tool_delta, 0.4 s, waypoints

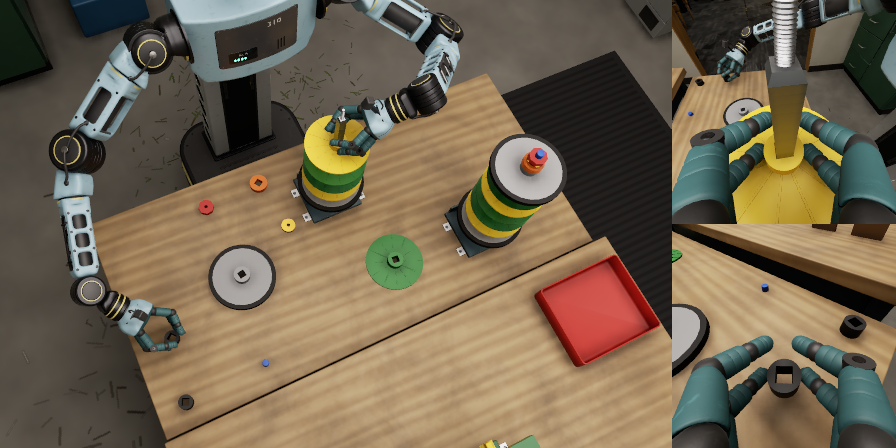R -252 1531 302, 79 50 -35, -40 0 -91, 16, tips 19 -17 129, 19 15 128, -19 23 131, -19 -23 131. L 105 1271 700, -83 50 -23, -27 0 96, 19, tips 19 19 129, 19 -16 129, -19 -26 131, -19 26 131. Base. Camera 1589, 8 93 36, 100 -8 0

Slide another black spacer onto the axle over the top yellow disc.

R580427489525500486499t500500500i500499500m500491498r500509497 L482501508500501500531t500515502i500482502m500491500r500509500 B500500500
